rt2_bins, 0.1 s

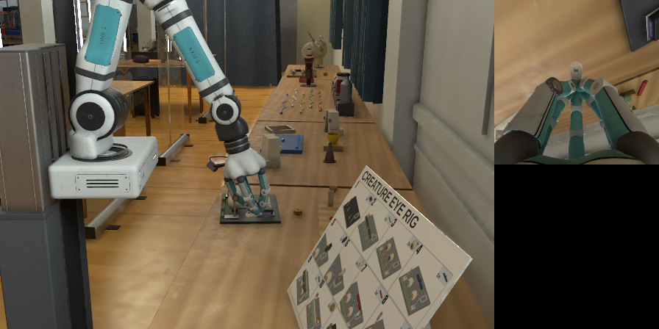R 437 -32 91, 29 -3 -96, 96 2 29, 1, tips 0 -8 146, 7 -2 146, 5 6 146, -6 7 146, -8 -2 149. Base. Camera 401 -1312 551, 1 96 -26, 100 -1 0

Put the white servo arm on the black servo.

0 128 134 128 136 129 102 255 128 128 128 128 128 128 128 128 128 128 128 128 128 128 128 128 128 128
